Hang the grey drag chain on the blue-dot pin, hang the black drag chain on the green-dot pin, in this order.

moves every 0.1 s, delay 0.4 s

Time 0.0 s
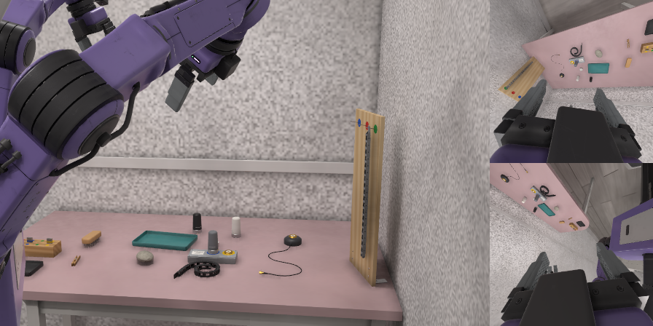C512 R472521482460567563446538425094e450515382 L408511589534591523419516557094e381500503

hold
L500501501
L501506503499499502500
L503515508497498504500e502499508
L505526514494497507500e503499515
L506538520492496510500e504499522
L507550525490495514500e507500528
L507561528489495517500e509501534
L507571529489495520500e511503540
L506580529490496522500e511507544
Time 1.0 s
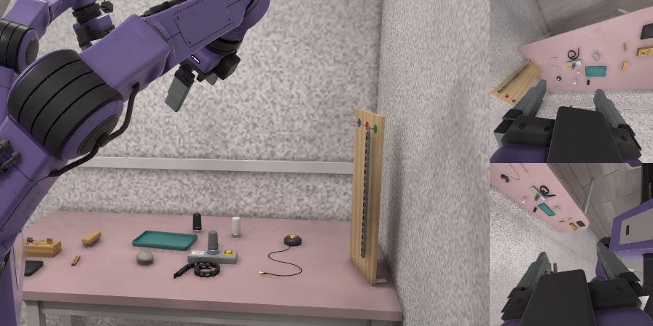C512 R471521481460567563446538425094e450515382 L409515592530593520418515555094e382500506

L506587529491498524500e512511549
L505593527492500525500e511515553
L505598525494503524500e510519556
L505601522496506522500e508524557
L507602519498509519500e506529557
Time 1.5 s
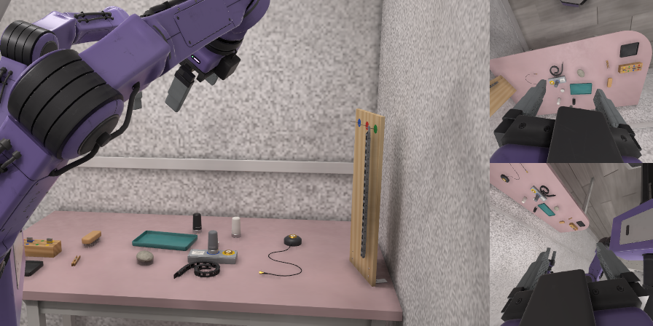C512 R472521481460567563446538425094e450515382 L412545604501600504412499547094e386501521

L510601515500512515500e503533557
L514600512502514509500e499537556
L519596509504515503500e495540553
L525591507505515497500e490544550
L530584505505514492500e485546547
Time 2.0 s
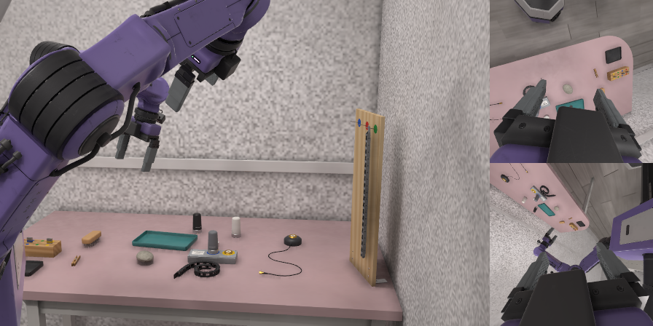C512 R472521482460567563446538425094e450516382 L414588615467594497420474554094e390510545

L535575504506512486500e481546543
L538564505507510481500e476545538
L539552507507507478500e472544533
L538540510508505476500e469542528
L536529514508502475500e468539523
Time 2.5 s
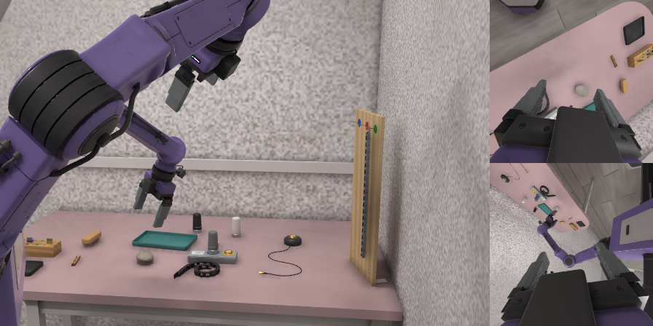C512 R472521482460567563446538425094e450516382 L424628618465593509433469568094e388528568

L532518519509500475500e468537519
L527509523509499476500e467534515
L521501526509498477500e468528511
L515496526508497479500e470524508
L510492526508497482500e472519505
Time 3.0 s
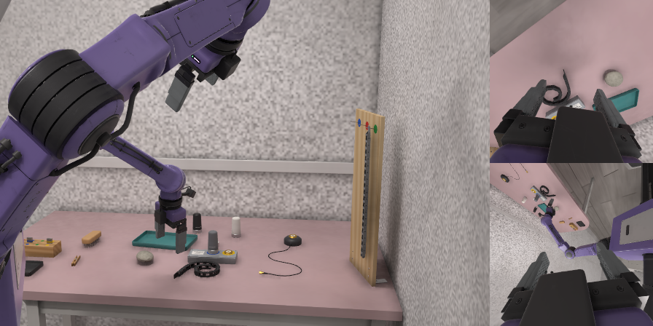C512 R472521482460567563446538425094e450515382 L440648622497598521431483571094e378547582

L506491524507497485500e478517504
L503491520506497489500e481513502
L501493515504498492500e485510501
L500495510503499495500
hold
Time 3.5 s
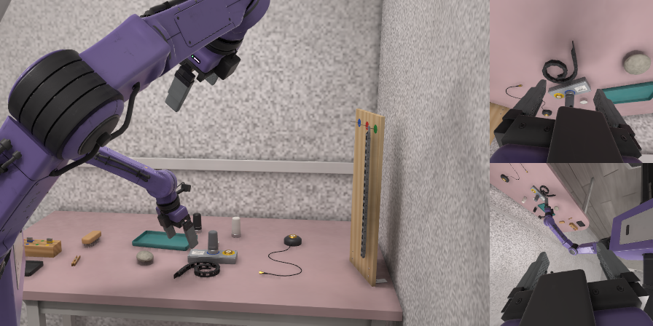C512 R471521482460567563446538425094e450516382 L447648633525591533426496567094e365559587

hold
hold
hold
L501509501500499500460
L502519502500499500460
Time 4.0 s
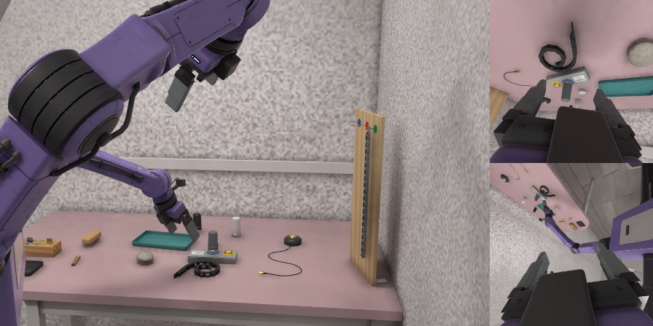C512 R471521482460567563446538425094e450515382 L448645638532587538424500565094e360563587

L503530504500500500460
L504537505500500500473
L504540505
L504541504
L503538503
L502534502
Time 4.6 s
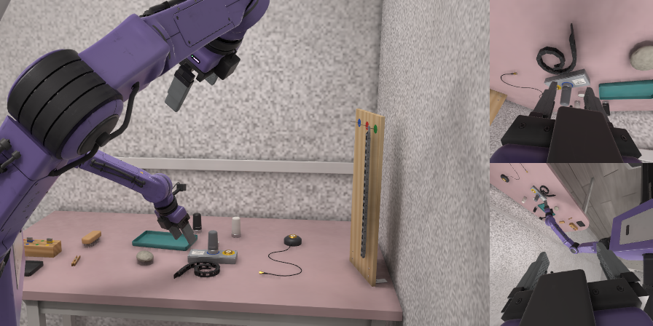C512 R471521481460567563446538425094e450515382 L448651639532587538424500564043e363563587

L501527502
L500520501
L500511500
L500505499
hold
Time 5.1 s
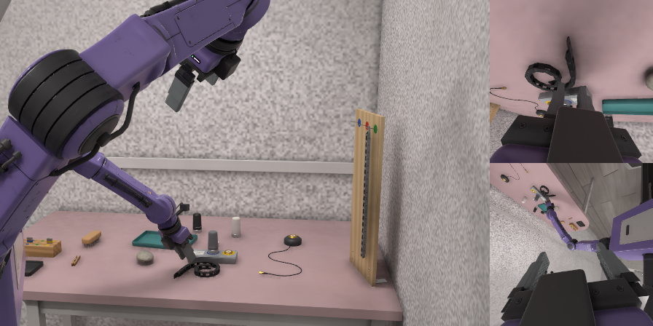C512 R472521482460567563446538425094e450515382 L450667641532587538424500564027e375568586

L499500500500500500473
hold
hold
hold
hold
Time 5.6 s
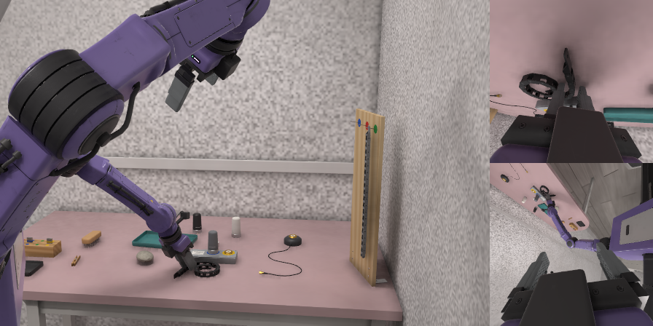C512 R472521482460567563446538425094e450515382 L450673641532587538424500564027e379571585

hold
hold
hold
hold
hold
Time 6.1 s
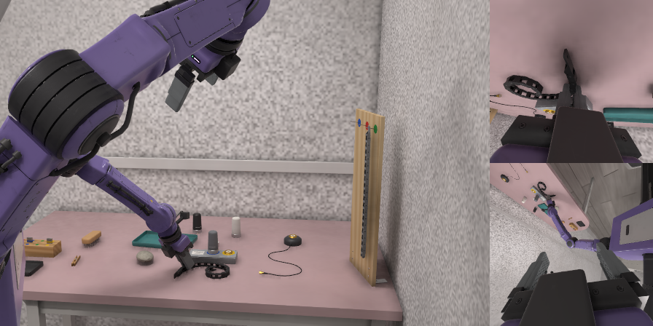C512 R472521482460567563446538425094e450515382 L450673641532587538424500564009e378571585

hold
hold
L500487500e490495502
L500473500e483490503
L500457500e475484505
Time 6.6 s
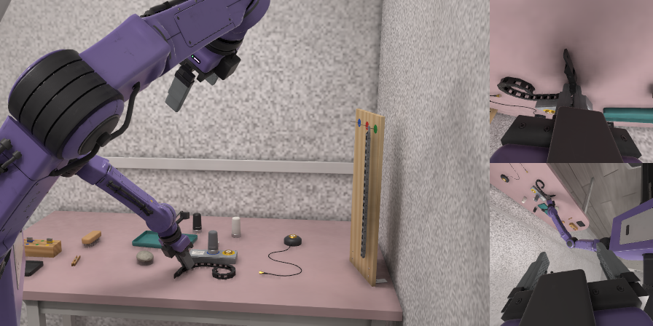C512 R472521482460567563446538425094e450515382 L450673641532587538424500564009e378571585

L500448500
L501441499499500499500
L502439496497500498500
L503441492494500495500
L505444488491501492500
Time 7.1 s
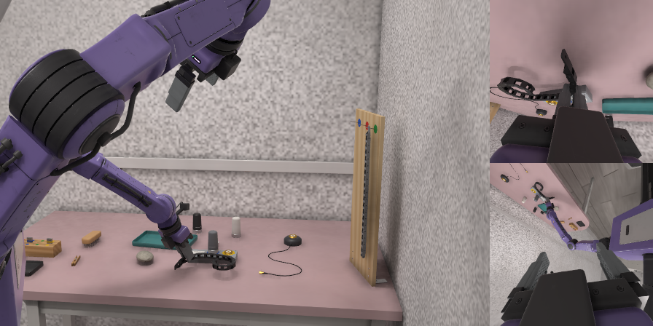C512 R472521482460567563446538425094e450515382 L450663641532587538424500564009e374568586

L507447484487501489500
L509449481484501487500
R501503499497501497500 L510451479483501486500
R502508498494501493500 L511451478482502486500
R504512497490502489500 L511451477482502486500
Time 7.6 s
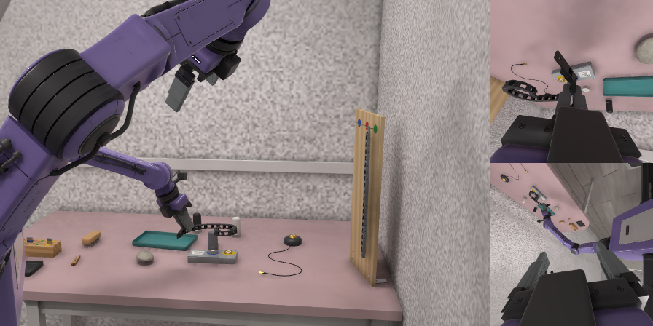C512 R472521482460567563446538425094e450515382 L451640639537587534424507564009e360562587

R505515497488502487500 L510450476482502486500
R506517497486503485500 L511453473482501489500
R506517496485503484500 L511457469481500493500
R507518495484503483500 L513462463481500499500
R507517495485503483500 L514466457480500504500
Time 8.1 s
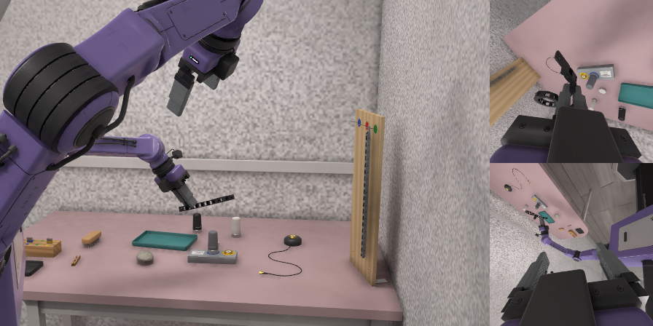C512 R472523481465573560447537424094e449514383 L455619630554583512429537560009e350563587

R507517495485503483500 L515469452480500508500
R507516495485503483500e486491511 L516471450480500511500e525480499
R507516495484503484500e488492512 L516472449480500512500e527479498
R507516495484503484500e491494512 L516474448480500512500
R507515495485503484500e494495510 L516474449480500512500
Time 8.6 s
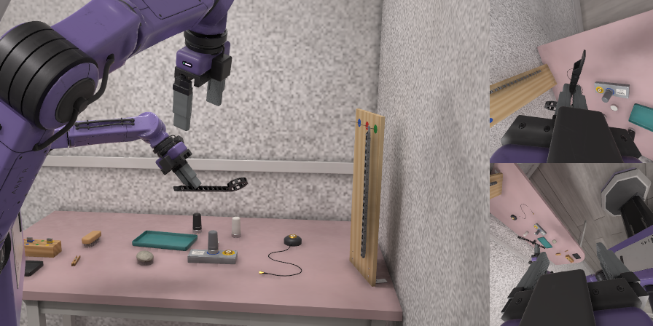C512 R475531479489591541453531418094e443508387 L460600615560579488432558545009e350561586

R507515495485502483500e497497509 L515476449480500512500
R507514495485502483500e498498510 L515476449480500512500
R506515495485503483500e495496513 L515476448481500512500
R506514495485503483500e491495514 L515477449481500512500
R506513495485503483500e492495515 L515478450481500512500
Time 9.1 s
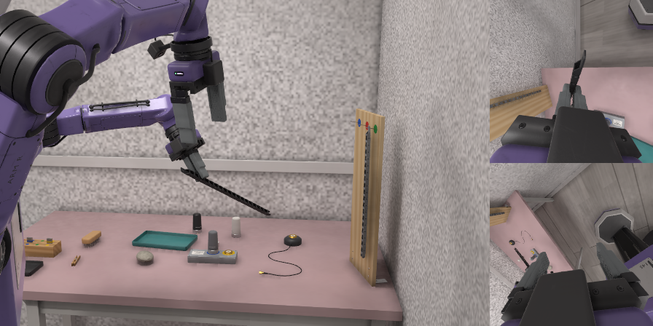C512 R478538477514597519456523413094e438505392 L467588593546581464422556528009e361552585

R506513495484503484500e495497515 L515481450480500511500
R506512495484503484500e495497517 L515484450480500511500
R506512495485503484500 L515488450480500511500
R506512495485502483500 L515490451480500512500
R506511495485502484500 L515491452481500511500
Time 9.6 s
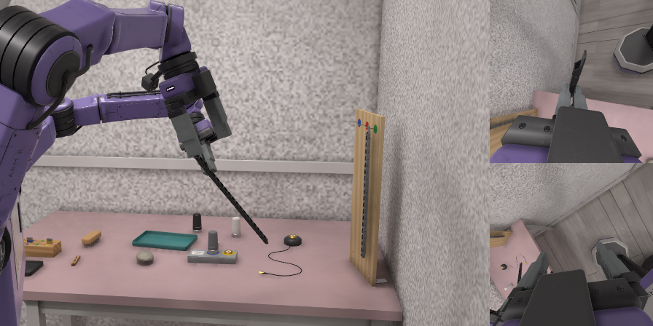C512 R481544475538592496457514411094e436503397 L474578571532575442412547512009e374544582

R505511496486503484500 L514492455482500511500
R504509497488503487500e489499520 L513493460484500509500
R503507497490502489500 L510494468487499508500
R502504498 L506496480492499505500
R501502499497500496500
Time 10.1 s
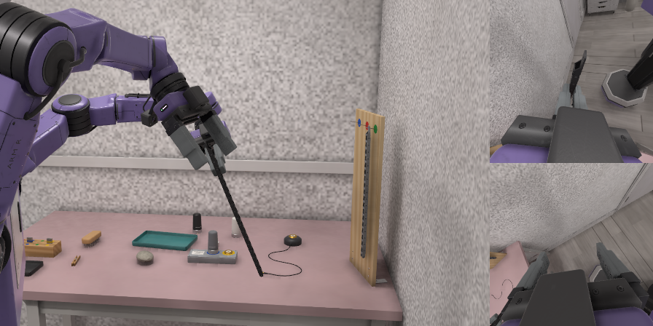C512 R484549473559577475456504411094e431502405 L480573550520559422406533500009e386543578

L501499497499500500500
hold
L500500500
hold
B505500503
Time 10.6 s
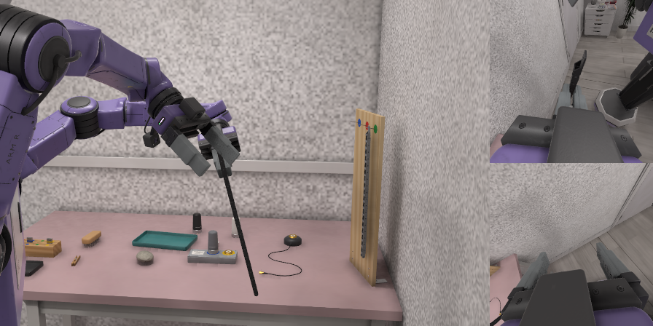C512 R485552472567566465454500411094e428501411 L484571539516549414403524496009e392544576

B512500510
R501500500 L501500501 B522500518
B531501525
B540501531
R503502503 L502502503 B547502536
